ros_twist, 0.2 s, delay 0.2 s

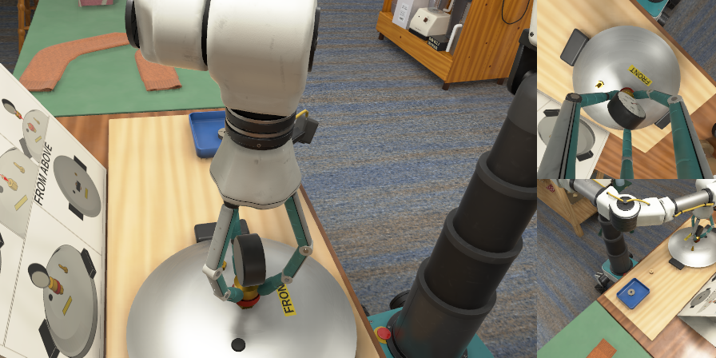R 533 119 959, 0 0 -100, -5 100 0, 23, tips 0 -18 198, 15 12 199, -14 10 199. Camera 659 434 1380, -32 -72 -62, -94 34 8

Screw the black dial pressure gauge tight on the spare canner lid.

twist: {linear: {x: 0.000, y: 0.000, z: 0.000}, angular: {x: 0.00, y: 0.00, z: 0.00}}
gripper: {position: 0.028}
thumb: {thumb_x: 0.000, thumb_y: -0.012, thumb_z: 0.002}
index: {index_x: 0.012, index_y: 0.002, index_z: 0.001}
middle: {middle_x: -0.008, middle_y: 0.011, middle_z: 0.003}
